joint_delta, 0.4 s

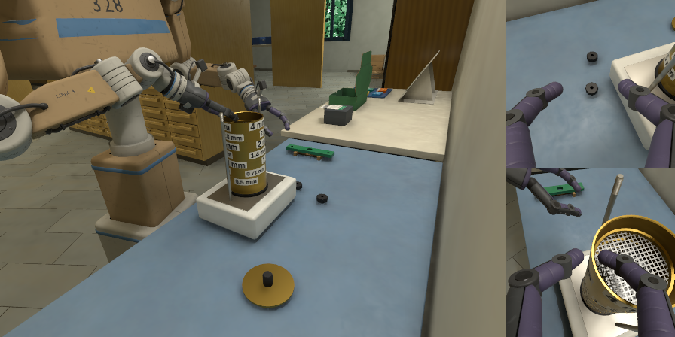R joints 16 22 -63 122 -8 -57 117, 322 28 267, 52 62 -59, 80 -59 8, 14, tips 0 -15 145, 0 16 147. L joints -12 18 -5 107 -32 -30 108, 406 192 182, 70 -44 -57, -53 -85 0, 58, tips 0 37 146, 0 -37 147. Torso joints 666. Base. Camera 617 -617 461, -31 84 -44, 95 32 -6

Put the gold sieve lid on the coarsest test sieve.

R522490537537390455593504t500496501i500503500 L500500500500500500500501t500500500i500500500 B500500500
